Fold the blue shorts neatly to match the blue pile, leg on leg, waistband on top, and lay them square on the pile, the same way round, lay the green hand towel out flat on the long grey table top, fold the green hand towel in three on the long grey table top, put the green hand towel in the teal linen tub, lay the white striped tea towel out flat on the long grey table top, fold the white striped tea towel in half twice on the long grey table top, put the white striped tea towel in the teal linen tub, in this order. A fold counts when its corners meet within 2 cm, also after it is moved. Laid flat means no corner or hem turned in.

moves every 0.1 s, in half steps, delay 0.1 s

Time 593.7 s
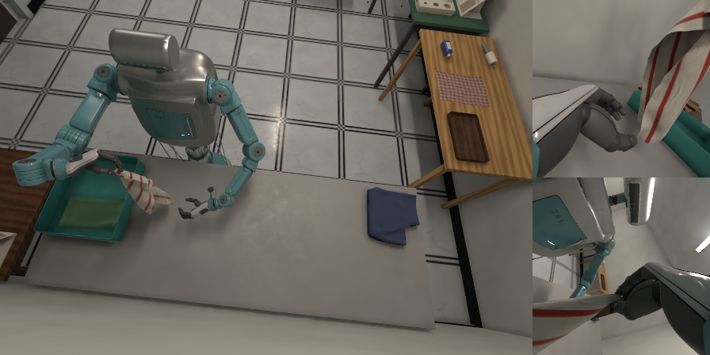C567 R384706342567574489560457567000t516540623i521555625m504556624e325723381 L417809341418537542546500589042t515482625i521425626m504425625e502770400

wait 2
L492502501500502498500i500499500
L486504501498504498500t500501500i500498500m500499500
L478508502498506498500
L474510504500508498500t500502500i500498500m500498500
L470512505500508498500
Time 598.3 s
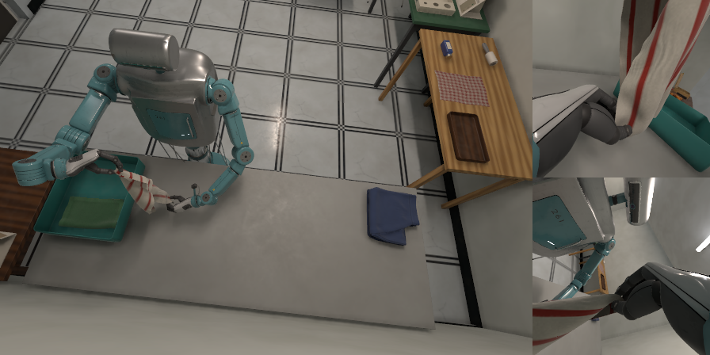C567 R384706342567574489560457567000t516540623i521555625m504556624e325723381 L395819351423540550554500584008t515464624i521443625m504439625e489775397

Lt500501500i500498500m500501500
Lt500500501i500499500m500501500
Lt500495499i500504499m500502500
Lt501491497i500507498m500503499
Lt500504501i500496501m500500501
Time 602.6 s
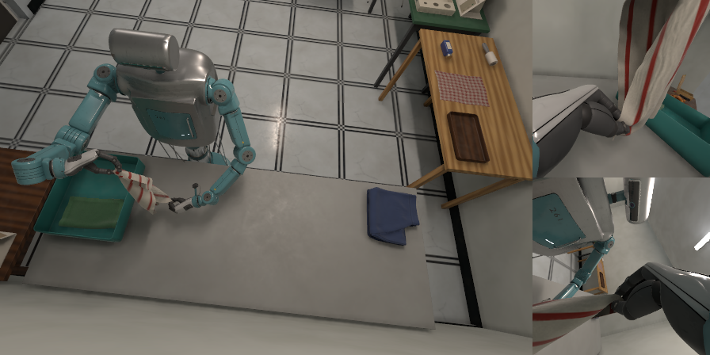C567 R383706342567574487561456565000t516540623i521555625m504556624e324724381 L396817349422542546553504585000t511458625i517451625m504449626e491774398

R476510498504518496500 L537452462476486502500
R474514498504518496500 L540446460472484503500
R476516498505520493500 L540444460472484503500
R478518498507520493500 L541444462472484503500
R478520496507520493500 L541442464474484504500
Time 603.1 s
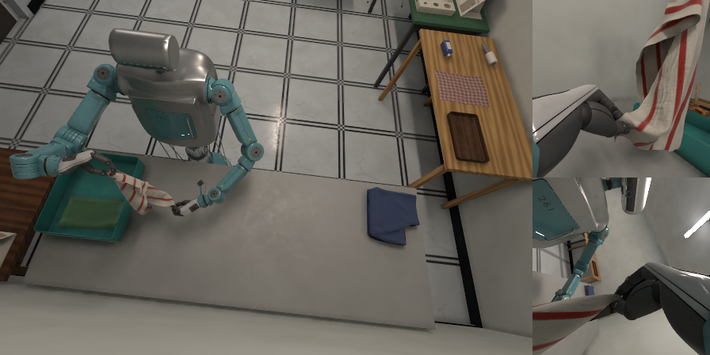C567 R376709341567571478570450551000t516540623i521555625m504556624e316732386 L407803338416549523540527588000t511459625i518451625m504449626e500771401

R480522496507520491500 L541442466474484504500
R482522496509520491500 L541440468474484502500
R484524496511520491500 L542440472476486502500
R485526493513520491500 L542438474476486502500
R487528493513518491500 L544440476478486502500
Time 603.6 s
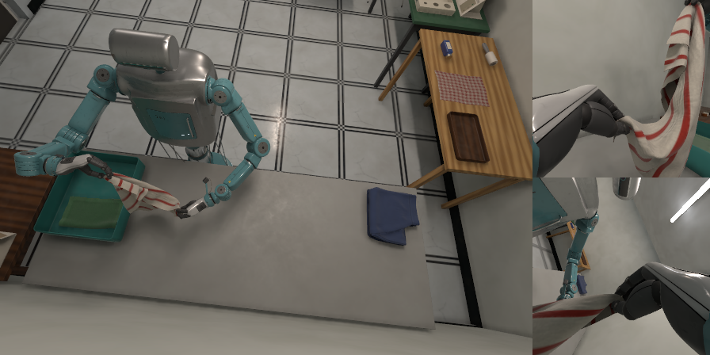C567 R371715340567568472574441533000t515540623i521555625m504556624e309742392 L418788328413550499527548584000t511459625i518452625m504449626e508769405

R489530493513518491500 L544440478480486502500
R489532493511518491500 L546440478480486500500e521492514
R491536493511516493500 L546440478480484496500e525486512
R491540493513516493500 L546440480482484496500
R491542493513518491500 L546440482484484496500
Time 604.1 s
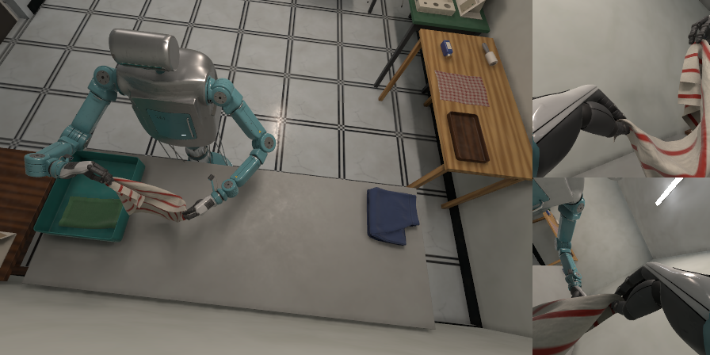C567 R368724338568566469572433514000t515540623i521555625m504556624e306751399 L430772321416549478516563576000t511459625i518452625m504449626e514766408

R491544493513518491500e487532535 L546438482484484496500
R491546491515516491500e489530535 L544436482483482494500
R491550491515516489500 L541434484485482491500
R493552493515518489500 L535430485487484491500
R495554492517518488500 L531428487489484491500
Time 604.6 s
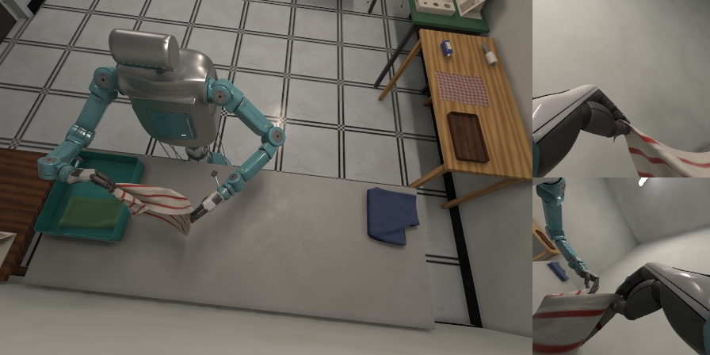C567 R366735336569564467567426496000t515541623i521555625m504556624e304759408 L441757316423549460510571569000t510459625i518452624m504449626e525753408

R495556492519520488500 L525424492493484489500
R495558492521520486500 L520422494497486488500
R501560494523520486500 L510420497499486486500e515412493
R509560493523520486500 L500420500501488486500e507424493
R517560492523518484500 L496420502502488484500e503430494
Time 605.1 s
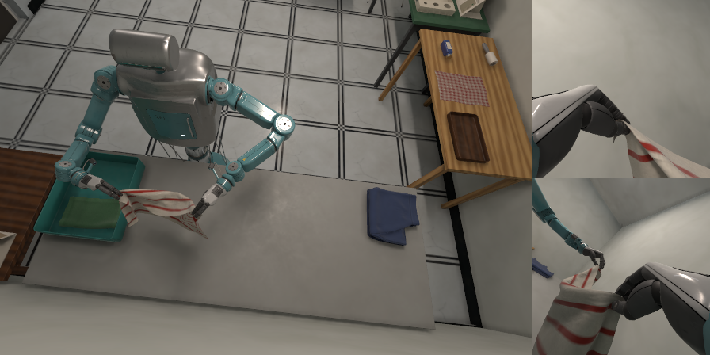C567 R366752334571562466553422468000t515541623i521555625m504556624e305769418 L447735313435554446508575566000t510459625i518452625m504449626e533727404

R525558492525518484500 L496420504502488484500e499432492
R533560491527516483500 L495422507502486484500
R539556490524516482500 L493422507502486482500
R543558492524516482500 L491424509502488482500
R548558494527514483500 L489426511502488482500
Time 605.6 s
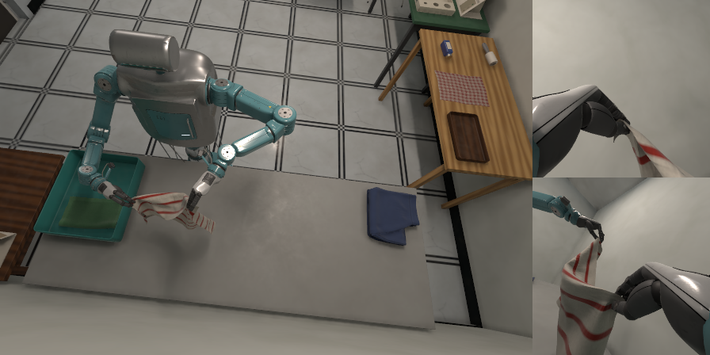C567 R373765332575558468536424446000t515541623i521555625m504556625e310777424 L446717314450563441510572569000t511459625i518452625m504449626e532710402

R549556491527514483500 L487426511500486480500
R551556491527512483500 L485428513500486480500
R549552491525512484500e532510503 L485436513500486482500
R546546494523510486500e530508501 L485444513500488484500
R536538497519508490500 L487454511499490488500
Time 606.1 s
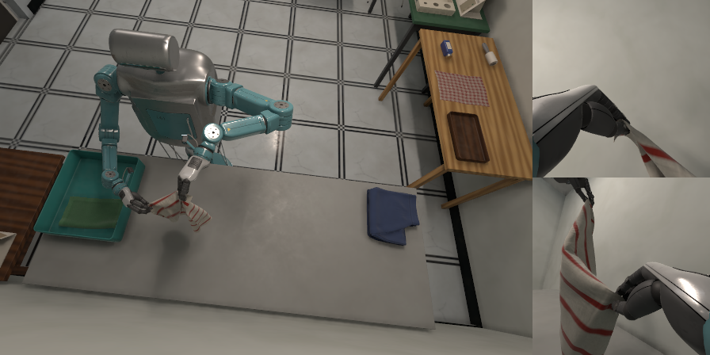C567 R387781329580553472516436424000t515541623i521555625m504556625e319782426 L444697318471572437514569571000t511459625i518452625m504449626e527697398

R528530495513506493500 L491466509499492490500
R516514497508504495500 L494480505
hold
hold
R498500500
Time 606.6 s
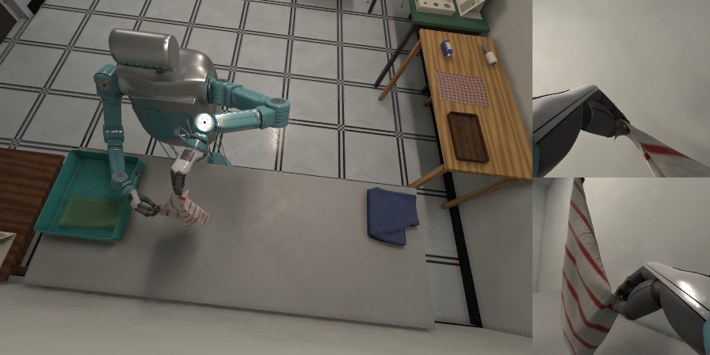C567 R392786329582551474510443419000t515541623i521555625m504556625e324783426 L442691319478573435515568571000t511459625i518452625m504449626e523690397

hold
hold
R500500500 E508497
E527489
E549480
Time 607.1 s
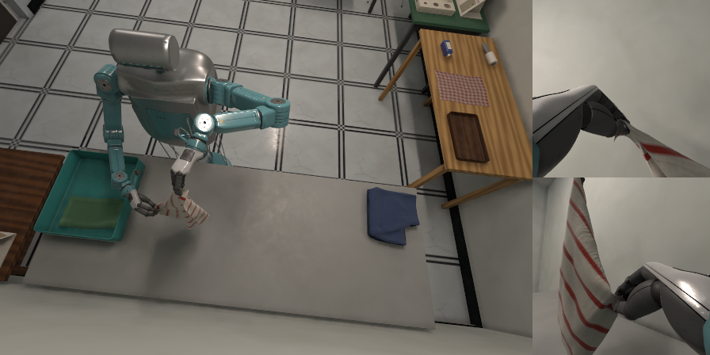C567 R392786329582551474510443419000t515541623i521555625m504556625e324783426 L442691319477573435515568571000t511459625i518452625m504449626e523690397

E558476
E545481
hold
hold
hold
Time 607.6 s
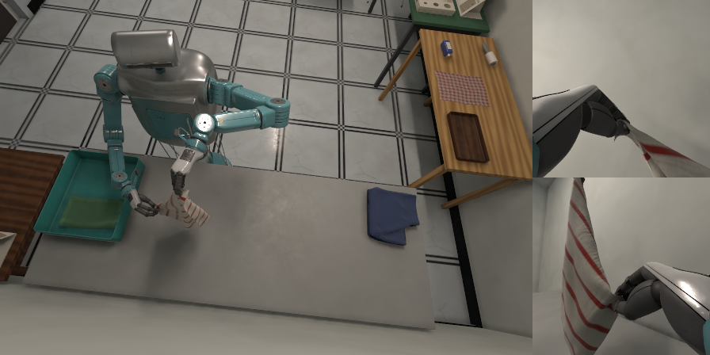C567 R392786329582551474510443419000t515541623i521555625m504556625e324783426 L442691319477573435515568571000t511459625i518452625m504449626e523690397

hold
hold
hold
hold
hold
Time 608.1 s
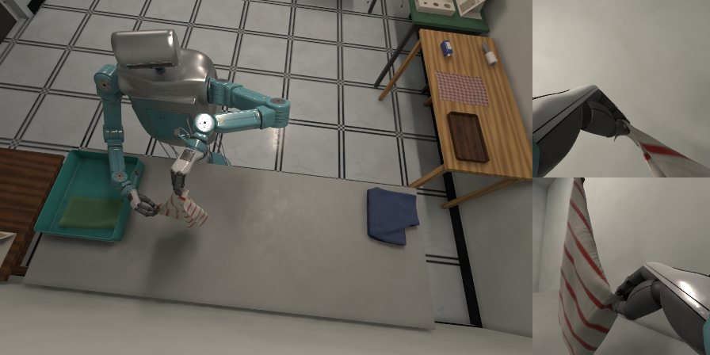C567 R392786329582551474510443419000t515541623i521555625m504556625e324783426 L442691319477573435515568571000t511459625i518452625m504449626e523690397

R504500501
R508500499t501503499
R512502498t501501500i500498500m500499500
R512504498t501496501i500502500m500502500
R512504498t501491502i500507501m500506501
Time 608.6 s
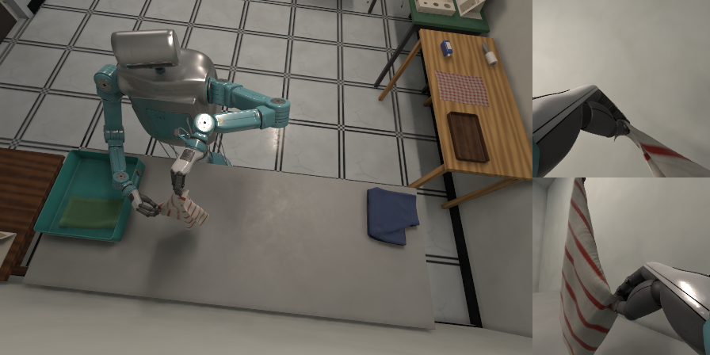C567 R394786328582551474510443419001t515540623i521555625m504556625e325784426 L442691319477573435515568571000t511459625i518452625m504449626e523690397

R509506497t500494501i500505500m500503500
R507508495t500491501i500508501m500507501
R505510495t500497500i500502500m500502500
R501514494t500493500i500506500m500507500
R497518493504500499500t500499500i500501500m500501500
